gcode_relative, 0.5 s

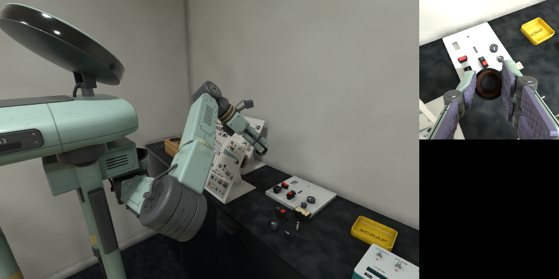R 597 -244 271, 61 -40 -69, -54 -84 1, 30. Base. Camera 47 -615 509, 62 72 -32, 75 -66 -2

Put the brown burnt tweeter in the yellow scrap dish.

G91 G1 X46.1 Y-97.1 Z-47.0 A-2.7 B-2.3 C-4.3 S24.2
M100 (base) 0.0 -0.3 0.0
